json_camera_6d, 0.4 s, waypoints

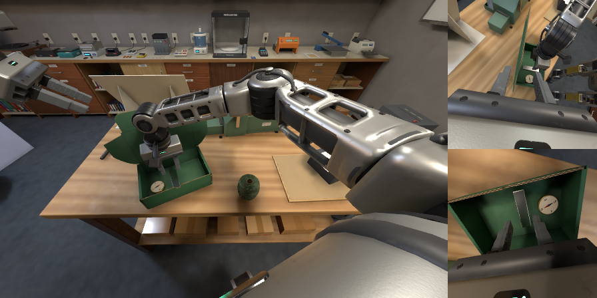R -186 68 519, 0 70 72, -91 30 -30, 39. L -342 -112 362, 63 30 72, 41 66 -63, 44. Base. Head -24 46. Camera 512, 0 -70 -72
{"right": {"position": [-0.186, 0.068, 0.519], "rotation": [0.424, 0.650, -0.631, -0.906, 0.302, -0.297], "gripper": 0.039}, "left": {"position": [-0.342, -0.112, 0.362], "rotation": [0.657, -0.694, -0.295, 0.409, 0.657, -0.634], "gripper": 0.044}, "base": [0.000, 0.000, 0.000], "head": [-0.422, 0.800]}

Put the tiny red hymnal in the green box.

{"right": {"position": [-0.102, 0.039, 0.491], "rotation": [0.424, 0.651, -0.630, -0.906, 0.303, -0.297], "gripper": 0.064}, "left": {"position": [-0.343, -0.112, 0.362], "rotation": [0.658, -0.693, -0.295, 0.409, 0.657, -0.634], "gripper": 0.044}, "base": [0.000, 0.000, 0.000], "head": [-0.420, 0.800]}
